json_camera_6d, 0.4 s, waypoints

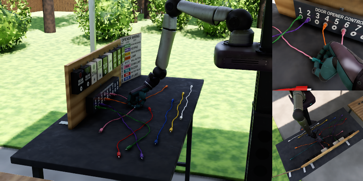R -7 97 1812, -10 98 -16, -98 -6 19, 0, tips 19 34 106, 19 54 108, 6 44 65, -10 41 59, -21 40 54. Base. Camera 645, 0 -95 -31
{"arm": {"position": [-0.007, 0.097, 1.812], "rotation": [-0.179, -0.177, -0.968, -0.979, -0.065, 0.193], "gripper": 0.000, "thumb": [0.019, 0.034, 0.106], "index": [0.019, 0.054, 0.108], "middle": [0.006, 0.044, 0.065], "ring": [-0.010, 0.041, 0.059], "little": [-0.021, 0.040, 0.054]}, "base": [0.000, 0.000, 0.000]}

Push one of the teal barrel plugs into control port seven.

{"arm": {"position": [-0.006, 0.083, 1.808], "rotation": [-0.240, -0.183, -0.953, -0.964, -0.068, 0.256], "gripper": 0.000, "thumb": [0.019, 0.051, 0.096], "index": [0.023, 0.035, 0.095], "middle": [0.006, 0.045, 0.063], "ring": [-0.010, 0.042, 0.056], "little": [-0.021, 0.042, 0.051]}, "base": [-0.001, 0.000, 0.000]}
